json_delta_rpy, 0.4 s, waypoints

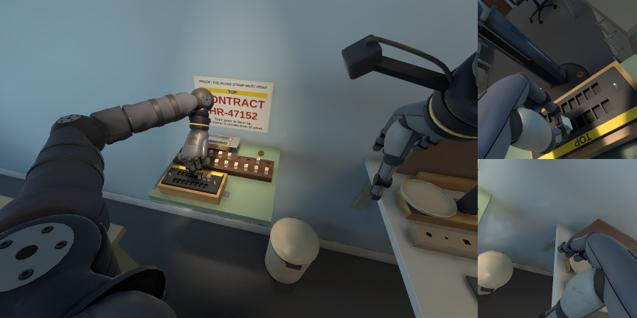R 423 -38 1129, 0 0 -100, 100 0 0, 96, tips 15 -12 123, 21 106 124, 4 106 125, -13 107 122, -28 104 102. L 422 398 885, 0 -1 -100, 94 33 0, 0, tips 16 -36 124, 16 -56 126, 7 -43 67, -10 -41 60, -21 -40 54. Camera 120 43 1349, 62 38 -69, 52 -85 0

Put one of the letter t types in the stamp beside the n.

{"right": {"position": {"x": 0.4, "y": 0.0, "z": -0.3}}, "left": {"position": {"x": -0.7, "y": 0.2, "z": -6.5}, "rotation": {"roll": 0.5, "pitch": 0.2, "yaw": -0.5}, "thumb": {"thumb_x": 0.0, "thumb_y": -5.5, "thumb_z": -1.4}, "index": {"index_x": 0.7, "index_y": 5.1, "index_z": -1.6}, "middle": {"middle_x": -0.1, "middle_y": 0.0, "middle_z": -0.1}, "ring": {"ring_x": -0.1, "ring_y": -0.2, "ring_z": -0.1}, "little": {"little_x": 0.3, "little_y": 0.5, "little_z": 0.5}}}
